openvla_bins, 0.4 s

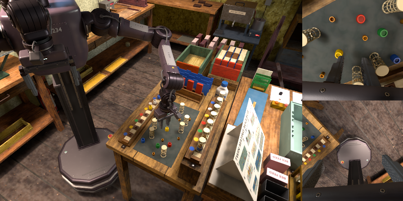R -292 -45 588, -2 74 68, -90 28 -33, 110. L 70 128 1013, -2 74 67, -85 34 -40, 32. Base. Camera 864, 2 -74 -68

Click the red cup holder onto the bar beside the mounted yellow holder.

128 128 128 128 128 128 255 147 183 114 128 128 128 75 128 128 128
